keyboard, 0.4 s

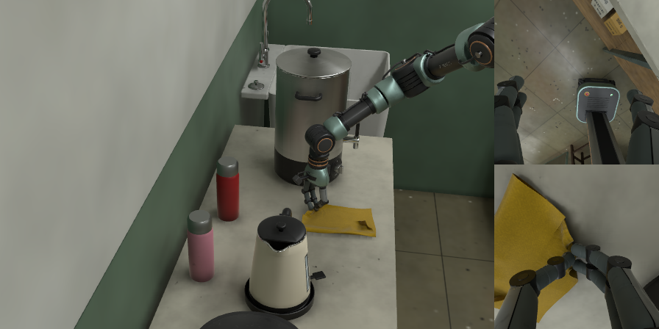R 209 1136 1622, -1 100 2, -54 -2 84, 0, tips 0 -11 144, 12 1 146, -12 2 146. L 472 1000 785, 0 100 0, -57 0 82, 126, tips 0 75 145, 12 -74 147, -12 -74 147. Camera 1161, 0 52 85, 100 0 0

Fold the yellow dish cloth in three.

R> d15 r18 s21 e11 L> d1
